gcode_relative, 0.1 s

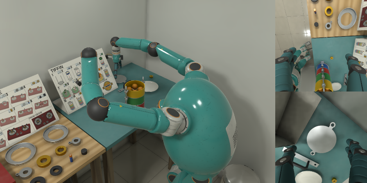R 653 -397 933, -1 -1 -100, 31 -95 1, 126, tips 0 -75 145, 12 74 146, -12 74 146. L 464 203 1149, 1 0 -100, 90 -43 1, 126, tips 0 75 146, 12 -74 147, -12 -74 147. Base. Camera -191 1120 1945, 34 -75 -57, -91 -41 0

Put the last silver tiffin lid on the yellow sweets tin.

T1 G91 G1 X-1.3 Y-0.6 Z-11.6 A-0.2 B-0.1 C0.0 S126.1
